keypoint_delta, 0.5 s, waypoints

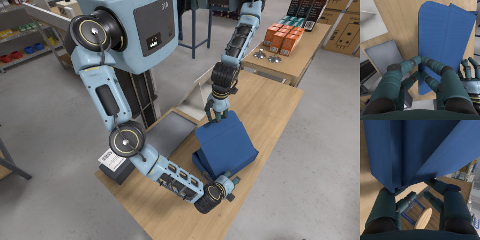R 172 710 283, 55 67 50, 49 -74 45, 14, tips 19 -16 131, 19 14 131, -19 15 131, -19 -15 131. L 116 535 488, -4 100 6, 54 7 -84, 0, tips 19 7 131, 19 -4 131, -19 -5 132, -19 7 131. Base. Camera 1566, -4 74 67, 100 6 0

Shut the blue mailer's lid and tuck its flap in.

R500501503498504498502497502t500500500i500504502m500501500r500500500 L475541541538490443538502442t500496498i500507497m500507497r500495498 B500500500
